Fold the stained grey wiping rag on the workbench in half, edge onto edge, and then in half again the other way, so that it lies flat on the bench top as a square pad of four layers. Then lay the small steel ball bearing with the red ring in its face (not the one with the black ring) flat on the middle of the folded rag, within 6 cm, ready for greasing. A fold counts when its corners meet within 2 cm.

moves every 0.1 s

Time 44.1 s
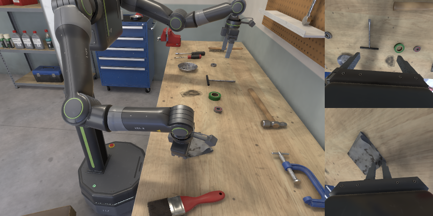C535 R516635367514592535467538413018e437587364 L578591495491600501489500401110e516555520

hold
hold
R501490501496500498500
R503482499492501495500
R508485497489502493503
R513491494486503492509
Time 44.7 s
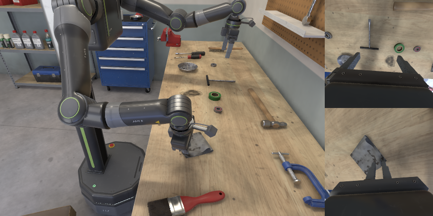C535 R519631366520595525468531410018e435586363 L578591495491600501489500401110e516555520

R517496493485503491500
R518499493485503491512
R518502494485502490500
R517504494485502490500
R515507494485503491500
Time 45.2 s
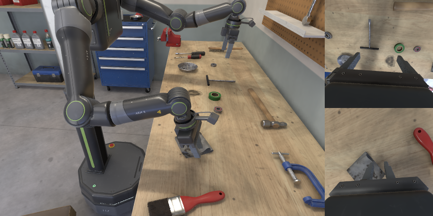C535 R528631362536593500467512406030e436592369 L578591495491600501489500401110e516555520

R513509495486503492500
R507506498491502494500
hold
R499499501
hold
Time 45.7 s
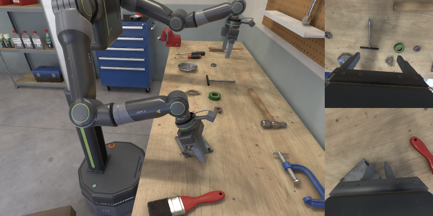C535 R532634360544588483465500406030e435597375 L578591495491600501489500401110e516555520

hold
hold
R495491506503500507480
R490485511505500513470
R487487515505501515500
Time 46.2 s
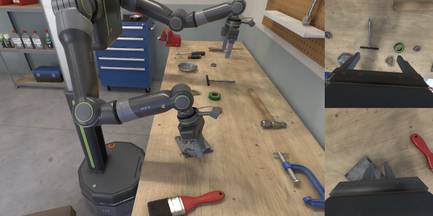C535 R530630363533594488464500407025e439595374 L578591495491600501489500401110e516555520

R484493517506501515500
R484497519506500515500
R483501518506500516500
R483504517506501515500
R484507514505501514500
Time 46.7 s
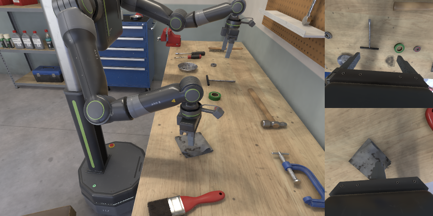C535 R521631372505600498463500407000e447595376 L578591495491600501489500401110e516555520

R486512505503501509500
R489514496
R491510490
R493504488
R495501489
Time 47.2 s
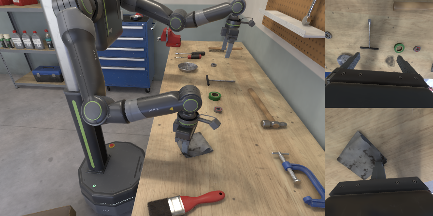C535 R517636368500600500462500407000e445595376 L578591494491600501489500401110e516555520

R495500491
R496501493
R497502497
hold
hold
R500499501
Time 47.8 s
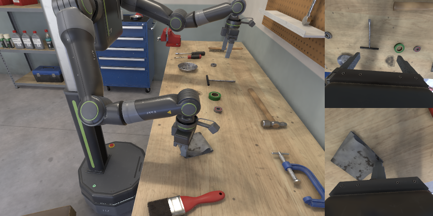C535 R516637366500600500462500407000e443594374 L578591495491600501489500401110e516555520

R500498501
R500489503
R501480507500500500520
R504477515
R507480520
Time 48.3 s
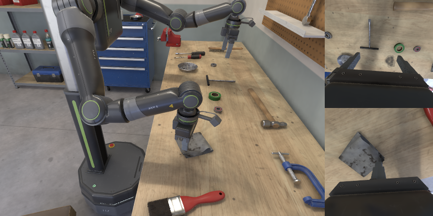C535 R517631369500600500462500407000e446593374 L578591495491600501489500401110e516555520

R505487515
hold
hold
hold
hold
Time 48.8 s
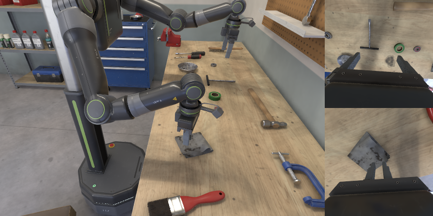C535 R518628372500600500462500407020e448594375 L578591495491600501489500401110e516555520

hold
hold
R507491513501500497510
R516484525503500494524
R523483535503500493500
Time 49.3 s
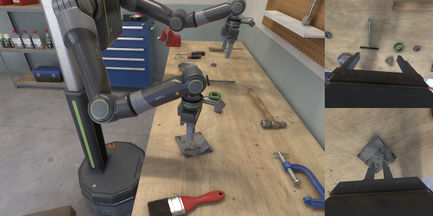C535 R523624379505600503463505407030e450594377 L578591495491600501489500401110e516555520

R526487540503500493536
R528491542503500494500
R528496542502500496515
R528499542
R528499543499500499500
